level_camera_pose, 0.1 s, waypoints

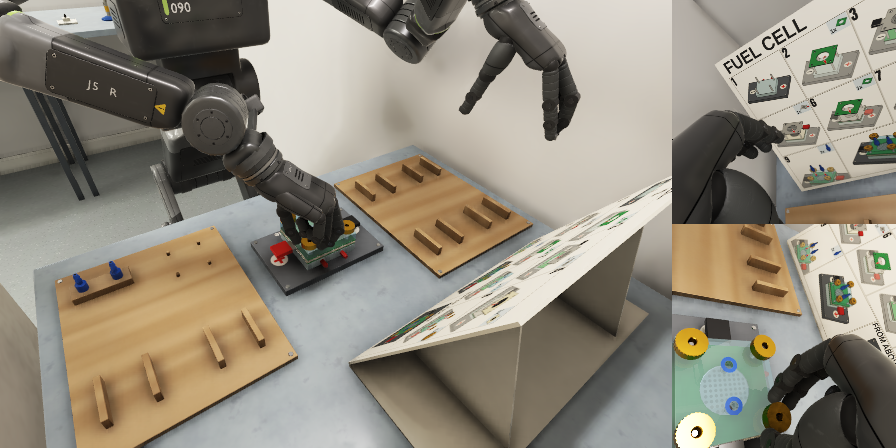R -28 386 430, 0 100 1, 100 0 -4, 21, tips 15 26 124, 24 62 125, 7 64 126, -10 41 66, -21 39 59. L 242 211 489, 0 100 0, -80 0 59, 96, tips 15 12 123, 21 -106 124, 4 -106 125, -13 -107 122, -28 -105 102. Base. Camera 446, 2 64 77, 100 -3 0
R493596357500600501600500496021t500500500i500500500m500500500r500500500l500500500 L560553372500600500420500559096t500500500i500500500m500500500r500500500l500500500 B500500500

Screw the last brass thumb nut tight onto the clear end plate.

R493597358500600500596500472021t500501500i500501500m500497499 L560553373m500500501r500501500
